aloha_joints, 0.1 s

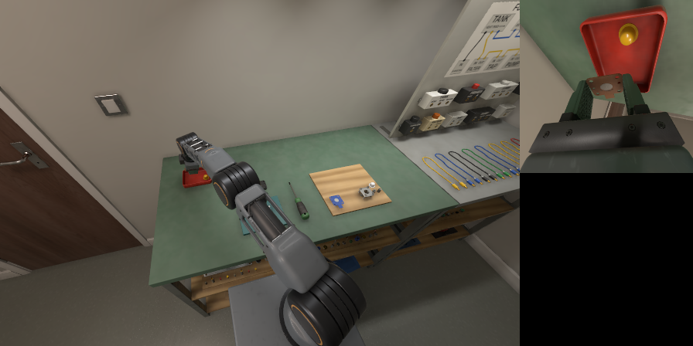R joints -23 70 39 -1 49 114, 710 275 76, 34 14 -93, -94 3 -34, 47. Torso joints 567. Base. Head -15 47. Camera 17 146 714, 66 -18 -73, -26 -97 0
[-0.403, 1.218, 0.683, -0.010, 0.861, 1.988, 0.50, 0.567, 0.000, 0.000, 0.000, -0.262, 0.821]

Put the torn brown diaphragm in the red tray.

[-0.399, 1.245, 0.692, 0.000, 0.820, 1.980, 0.43, 0.567, 0.000, 0.000, 0.000, -0.262, 0.821]
